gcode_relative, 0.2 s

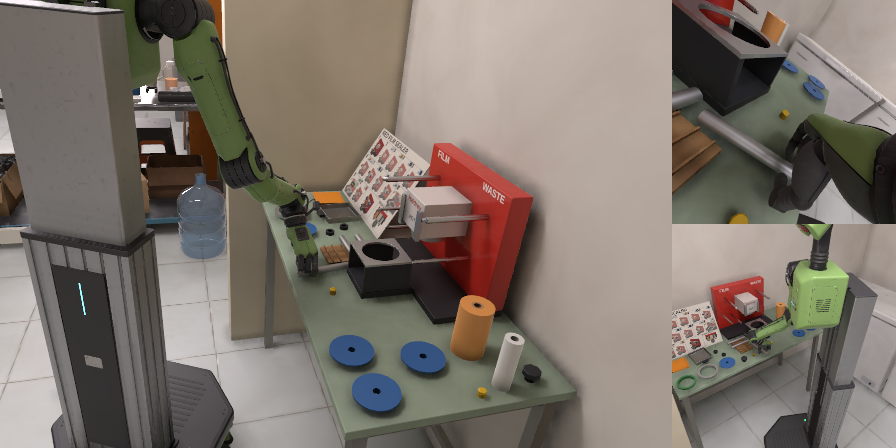R 205 -438 10, 1 -2 -100, -80 -60 0, 18, tips 17 23 107, 17 70 108, 7 43 74, -10 41 65. Base. Camera -978 -714 775, 88 15 -44, 21 -98 8

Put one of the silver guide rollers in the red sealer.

G91 G1 X8.4 Y-9.7 Z11.3 A-1.5 B-0.9 C0.1 S18.4
M100 (ring) 0.0 -0.7 0.9
